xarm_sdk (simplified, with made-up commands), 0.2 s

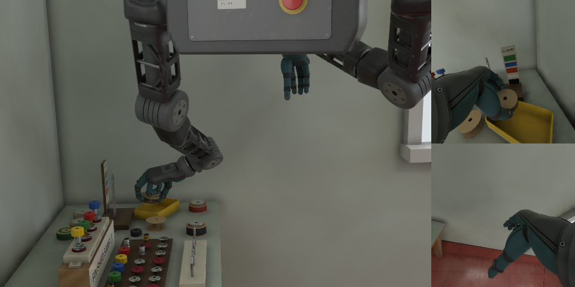R 525 74 367, 0 0 -100, 100 0 0, 96, tips 15 -12 123, 21 106 124, 4 106 125, -13 107 122. L 453 483 64, 13 47 -87, 63 -72 -30, 42, tips 15 -16 124, 23 -76 125, 7 -69 125, -10 -42 57. Base. Camera -1081 -275 591, 92 33 -21, 33 -94 -3
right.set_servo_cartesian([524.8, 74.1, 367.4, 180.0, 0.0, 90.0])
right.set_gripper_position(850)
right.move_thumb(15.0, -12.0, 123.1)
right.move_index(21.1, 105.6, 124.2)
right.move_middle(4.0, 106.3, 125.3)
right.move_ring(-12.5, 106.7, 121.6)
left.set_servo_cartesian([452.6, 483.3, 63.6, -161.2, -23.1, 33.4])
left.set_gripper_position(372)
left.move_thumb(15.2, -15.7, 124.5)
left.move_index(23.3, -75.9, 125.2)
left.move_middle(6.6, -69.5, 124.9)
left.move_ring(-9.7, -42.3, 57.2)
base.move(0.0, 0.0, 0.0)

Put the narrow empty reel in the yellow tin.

left.set_servo_cartesian([451.2, 482.7, 61.2, -161.4, -20.1, 31.1])
left.set_gripper_position(244)
left.move_thumb(15.1, -22.0, 123.4)
left.move_index(23.2, -72.6, 124.6)
left.move_middle(6.3, -66.4, 124.1)
left.move_ring(-9.7, -41.9, 57.5)
base.move(-0.1, 0.0, 0.0)
